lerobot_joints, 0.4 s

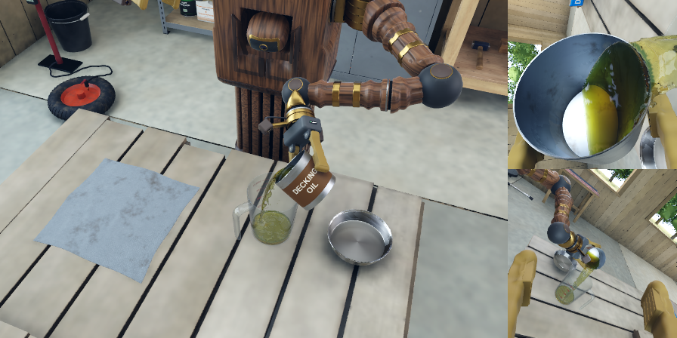R joints 139 89 65 131 -20 -42 105, 337 -184 1183, 21 96 -16, 91 -14 39, 100. L joints 86 44 79 126 9 104 39, 533 230 966, 88 38 -30, -8 -50 -86, 91. Torso joints 341. Camera 1131 336 1624, -64 -24 -73, -35 94 0
{"right_j1.pos": 138.6, "right_j2.pos": 89.3, "right_j3.pos": 65.4, "right_j4.pos": 131.0, "right_j5.pos": -19.6, "right_j6.pos": -42.2, "right_j7.pos": 104.6, "right_grip.pos": 100, "left_j1.pos": 85.9, "left_j2.pos": 43.5, "left_j3.pos": 79.4, "left_j4.pos": 126.5, "left_j5.pos": 8.9, "left_j6.pos": 103.7, "left_j7.pos": 39.4, "left_grip.pos": 91, "t1.pos": 341.2}

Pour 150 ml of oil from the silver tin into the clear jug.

{"right_j1.pos": 138.6, "right_j2.pos": 89.3, "right_j3.pos": 65.4, "right_j4.pos": 131.1, "right_j5.pos": -19.6, "right_j6.pos": -42.2, "right_j7.pos": 104.7, "right_grip.pos": 100, "left_j1.pos": 86.2, "left_j2.pos": 42.6, "left_j3.pos": 78.4, "left_j4.pos": 126.2, "left_j5.pos": 7.9, "left_j6.pos": 104.9, "left_j7.pos": 38.4, "left_grip.pos": 70, "t1.pos": 341.2}
